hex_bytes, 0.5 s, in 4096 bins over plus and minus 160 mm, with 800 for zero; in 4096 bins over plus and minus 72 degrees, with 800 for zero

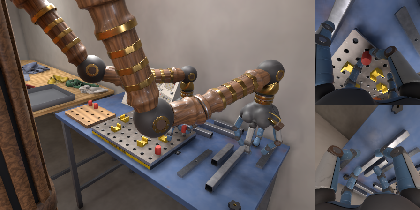R 364 449 665, 0 100 0, -74 0 67, 59, tips 0 -40 179, 39 0 179, 0 40 179, -40 0 179. L 140 529 924, 0 100 0, 72 0 -69, 23, tips 0 20 179, 116 0 177, 0 -22 179, -115 0 177. Base. Camera 1454, 0 39 92, 100 -1 0

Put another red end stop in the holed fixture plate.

800800800800800800B1D80080080080080080080080080080080080081680A857800800800F6A800800800800800800800800800800800800800800800
